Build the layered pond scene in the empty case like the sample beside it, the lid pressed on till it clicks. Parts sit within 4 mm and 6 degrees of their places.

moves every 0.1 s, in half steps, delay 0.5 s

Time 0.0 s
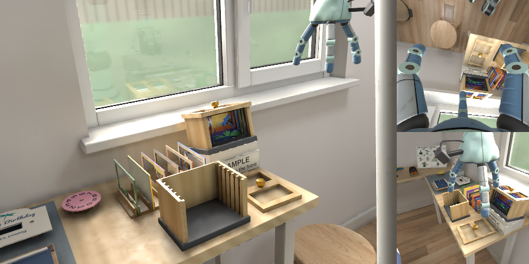C519 R578530448500600499403500477142t500418647i571541647m429541647e592459362

hold
B500502500
B501508500
B503515500
B504522500
B505527500
B505531500
B505532500
B505532500
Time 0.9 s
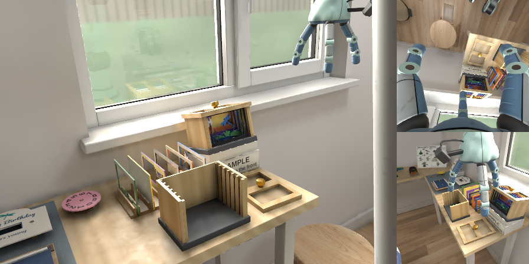C519 R575530447500600499403500477142t500418647i571541647m429541647e588459362

B505530500
B505526500
B504519500
B502512500
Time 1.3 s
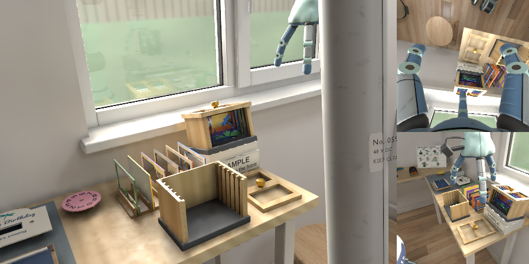C519 R561530447500600499403500477142t500418647i571541647m429541647e575459361

B500505500
hold
hold
hold
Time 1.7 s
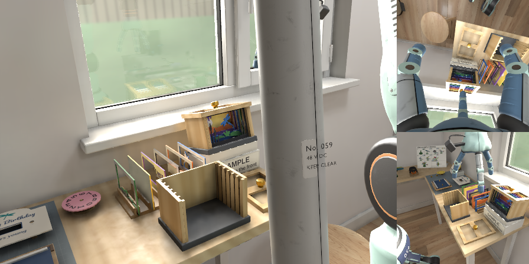C519 R549530446501600499403500477142t500418647i571541647m429541647e564459361

hold
hold
hold
R478510499500498500500t500504500i496498500m504498500
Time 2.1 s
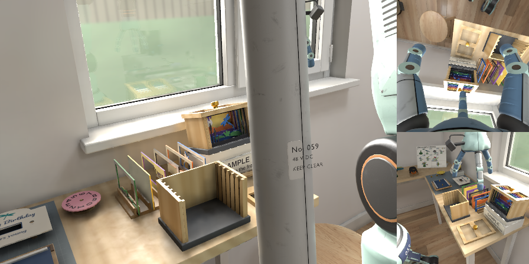C519 R549530446500600499403500477142t500418647i571541647m429541647e563459360

R453520498500496500500t500512500i490494500m510494500
R429530495500492500500i490494500m510494500
R409538495500490500500t500510499i491495499m509495499
R397544494500490500500t500506500i491495500m509495500
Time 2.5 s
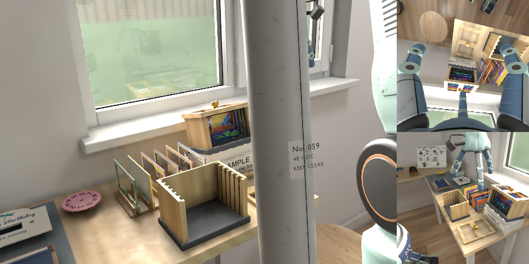C519 R549530446500600499403500477142t500418647i571541647m429541647e563459360

R393546495502490500500t500505500i490495500m510495500
R393546493502490500500t500505500i490494500m510494500
R391546493500490500500t500507500i490494500m510494500
R393546493500490500500t500508500i490494500m510494500
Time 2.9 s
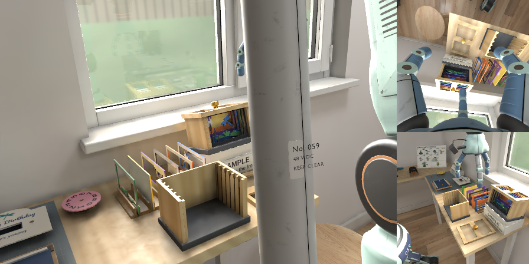C519 R534536445501600499404501472121t500431647i559534647m441534647e560460363

R391548495500488500500t500508500i490494500m510494500
R393546493502488502500t500508500i490494500m510494500
R393546493502490502500t500509500i490494500m510494500
R395544494502490502500t500509500i489494500m511494500
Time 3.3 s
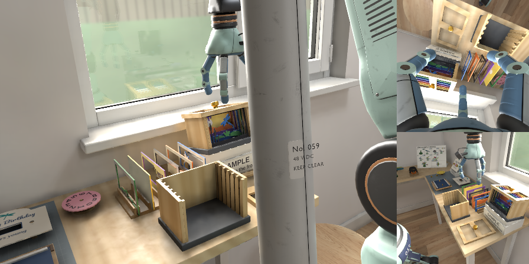C519 R511546444502600500406502465098t500438647i548528647m452528647e553464371

R393546495500490500500t500511500i489494500m511494500
R393548495500490500500t500512500i489494500m511494500
R397552494502490502500t500512500i489494500m511494500
R417560495502492502500t500512500i490494500m510494500
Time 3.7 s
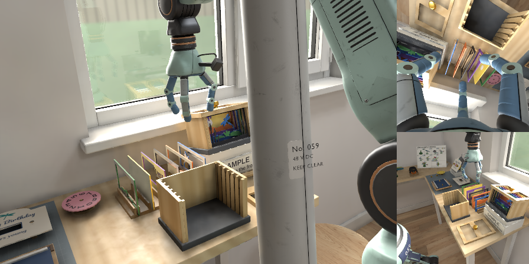C519 R487556442503600501410503457073t500449647i536521647m464521647e541470378

R442568496502494500500t500513500i495497500m505497500
R469560500t500513500i496498500m504498500
R488544499500498502500t500503499i495497498m505497498
R500526500t500510495i485491492m515491492
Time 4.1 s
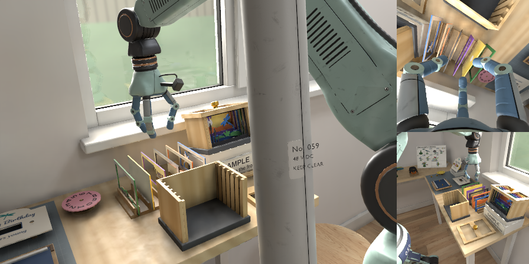C519 R464567441503600501413503450044t500463647i523514647m477514647e525481385

R502512500t500504499i496498498m504498498
R500504502t500510497i492495495m508495495
Rt500512496i488493493m512493493
Rt500497502i505503503m495503503
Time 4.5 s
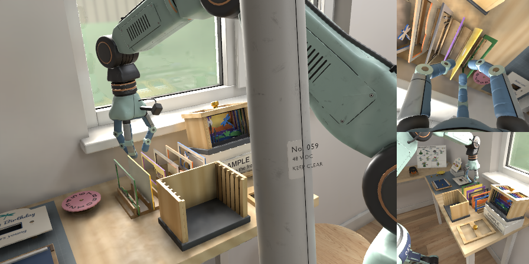C519 R455579441503600502415504448025t500477647i516510647m484510647e518489388

Rt500494504i510507506m490507506
Rt500493504i510507505m490507505
hold
R500502500
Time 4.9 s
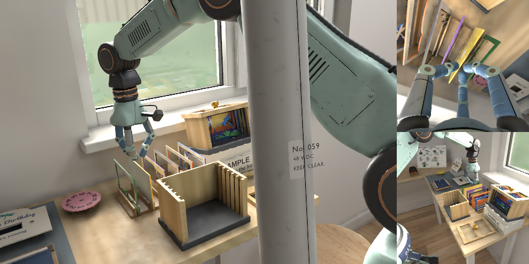C519 R455581441503600501415503448001t500487643i506503641m494503641e518489388

R498514500
R496528499
R496530499
R498526500t500505500i496498500m504498500
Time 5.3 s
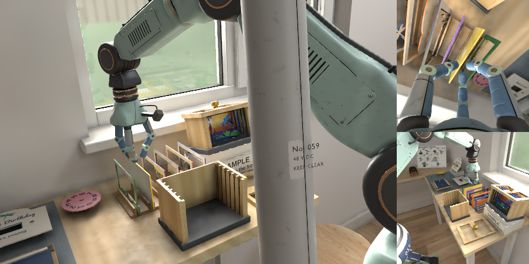C519 R456581441503600502415503448020t500481647i516509646m484509646e518489388

R502518500
Rt500505500i495497500m505497500
Rt500505500i495497500m505497500
Rt500505500i495497500m505497500
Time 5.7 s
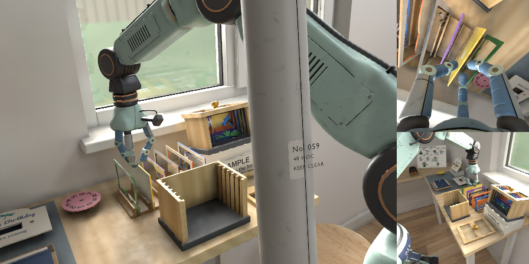C519 R455586441503600502415503448022t500481647i516509647m484509647e517491389

R500500500t500505500i495497500m505497500
Rt500501500i495497500m505497500
Rt500500499i500499499m506496499
Rt500507496i493495495m507495495
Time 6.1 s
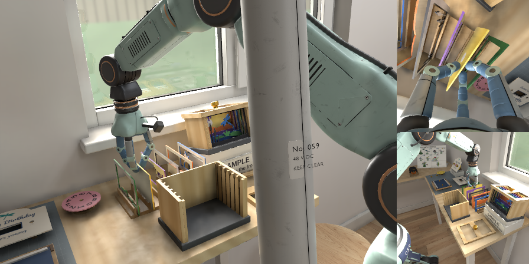C519 R455588441503600502415503448010t500487647i511507647m488507647e516492389

Rt500514493i487492491m512492491
Rt500519490i481489487m516489487
Rt500517491i483489488
hold
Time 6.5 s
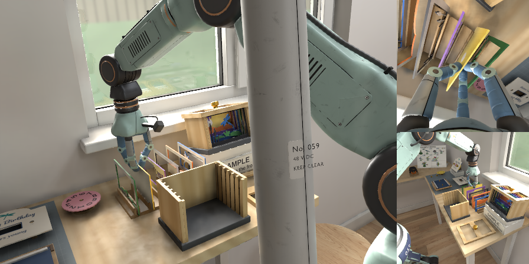C519 R455588441503600502415503448004t500488648i508505648m493505648e516492389

R500496502t500515492i484488488
R500472500
R502444500
R502412498
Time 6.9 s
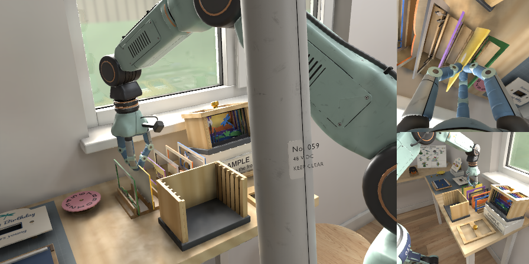C519 R455588441503600502415503447000t500491646i506505646m495505646e516492389

R502392498
R509384496500510500500
R518392492500522498500
R534430485500542498500t500516491i485488488m515487488
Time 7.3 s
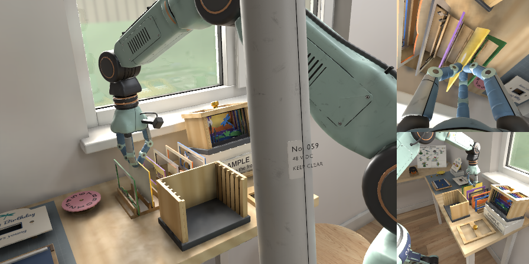C519 R455582441503600502415503448000t500491647i506504646m495504646e518490388

R546476477498558500500
R553496474498564500500
R552500476500566498500i483489488m517489487
R552500476500566498500
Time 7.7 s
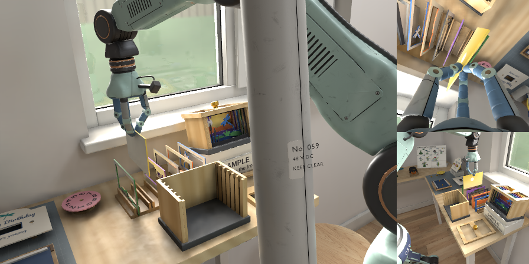C519 R457558440503600502411503455000t500491647i506504646m495504646e522483384

R552500476498566500500
R553500474498566500500
R553500474498566500500
R551500474498566500500
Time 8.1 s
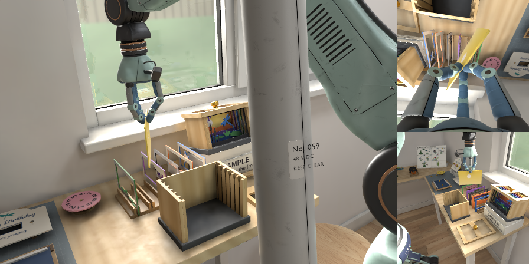C519 R468555435504600501400504499000t500491647i506504646m494504646e531475379

R550500476498564498500
R547498479498560498500
R539500482498550500500
R527512487500534500500
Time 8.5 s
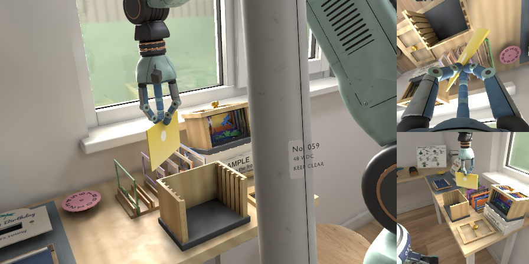C519 R479555429504600498412504547000t500491646i506504646m495504646e539468374

R516522493500520500500
R507518497
R502510498
R500504500500500498500
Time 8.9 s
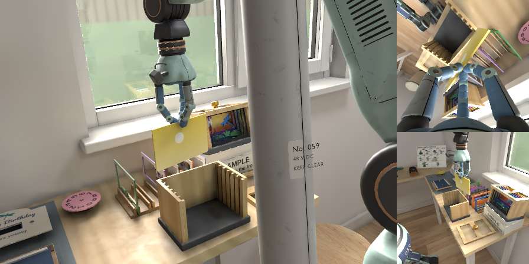C519 R489555424503600496441505580000t500491646i506504646m495504646e547464369

hold
hold
hold
R500502498500500502500
